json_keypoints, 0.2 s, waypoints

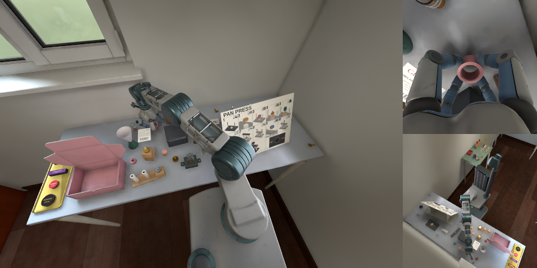R 615 398 843, 0 0 -100, 26 -97 0, 46, tips 0 -32 157, 33 0 157, 0 34 157, -32 0 157. Base. Head -6 54. Camera 13 157 1555, 58 -6 -81, -10 -100 0
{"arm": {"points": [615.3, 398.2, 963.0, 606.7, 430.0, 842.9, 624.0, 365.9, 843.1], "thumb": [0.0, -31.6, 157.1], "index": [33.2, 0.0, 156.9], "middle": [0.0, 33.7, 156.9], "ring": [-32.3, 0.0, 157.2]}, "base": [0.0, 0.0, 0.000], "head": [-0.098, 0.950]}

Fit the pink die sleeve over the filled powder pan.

{"arm": {"points": [608.8, 382.0, 1004.8, 602.0, 406.7, 884.7, 615.5, 356.7, 884.9], "thumb": [0.0, -21.9, 153.9], "index": [18.6, 0.0, 151.8], "middle": [0.0, 18.8, 151.5], "ring": [-17.4, 0.0, 151.8]}, "base": [-0.2, 0.0, 0.000]}
